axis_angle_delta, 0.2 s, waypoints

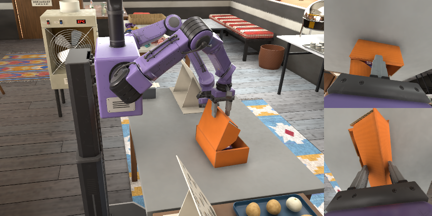R 483 -58 208, 0 0 -100, -100 -9 0, 56. L 487 77 94, 4 -43 -90, 100 9 0, 0. Base. Camera 6 -1208 842, 15 88 -45, 99 -17 1

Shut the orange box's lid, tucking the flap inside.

right position: 2.8 0.2 -4.1; rotation: 0.74 0.66 0.11 0.3; gripper: 6.0
left position: 0.0 0.0 -0.3; rotation: 0.75 0.61 -0.25 0.4
base: 0.0 0.0 0.0
